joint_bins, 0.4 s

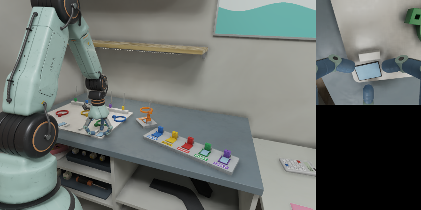R joints -6 14 127 -3 30 48, 348 40 15, -1 -1 -100, 77 -64 0, 45, tips 0 -30 132, 26 15 133, -27 15 133. Torso joints 236. Base. Camera -365 -470 487, 89 28 -35, 31 -95 4

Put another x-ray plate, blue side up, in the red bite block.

128 132 128 128 123 128 81 128 128 128 128 128 128 128 128 128 128 128 128 128
